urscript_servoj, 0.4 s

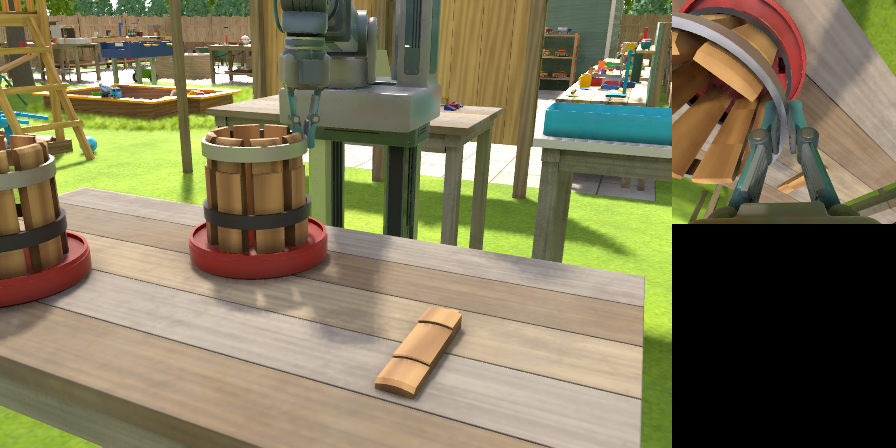R joints -19 97 78 78 -2 -96 -25, 633 194 191, 2 -2 -100, -69 72 -3, 6. Torso joints 634. Base. Camera 1505 651 372, -86 -39 -32, -42 91 0
servoj([-0.3322, 1.6927, 0.078, 0.078, -0.0282, -1.6807, -0.4311])
rq_move(238)
set_torso([0.634])
set_base([0.000, 0.000, 0.0000])

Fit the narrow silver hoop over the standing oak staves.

servoj([-0.3371, 1.6625, 0.076, 0.077, -0.0409, -1.6452, -0.4256])
rq_move(255)
